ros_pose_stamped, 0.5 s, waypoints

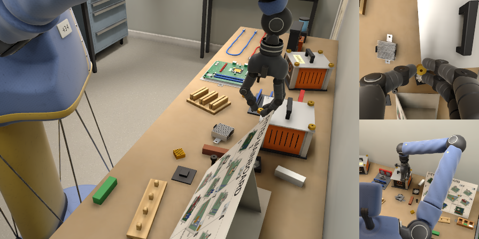R 743 -193 155, 0 0 -100, 88 -48 0, 8, tips 0 -16 176, 15 15 177, -15 16 177. Base. Camera 463 -979 662, 4 82 -57, 100 -4 1
pose: {position: {x: 0.7433, y: -0.1934, z: 0.1549}, orientation: {x: -0.859, y: -0.512, z: 0.000, w: 0.002}}
gripper: {position: 0.0083}
thumb: {thumb_x: 0.0000, thumb_y: -0.0157, thumb_z: 0.1757}
index: {index_x: 0.0152, index_y: 0.0147, index_z: 0.1770}
middle: {middle_x: -0.0152, middle_y: 0.0156, middle_z: 0.1774}
base: {forward: 0.0000, left: 0.0000, turn_left: 0.000}

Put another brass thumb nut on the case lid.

pose: {position: {x: 0.7556, y: -0.2034, z: 0.1479}, orientation: {x: -0.859, y: -0.512, z: -0.003, w: 0.000}}
gripper: {position: 0.0000}
thumb: {thumb_x: 0.0000, thumb_y: -0.0081, thumb_z: 0.1729}
index: {index_x: 0.0152, index_y: 0.0095, index_z: 0.1750}
middle: {middle_x: -0.0152, middle_y: 0.0090, middle_z: 0.1751}
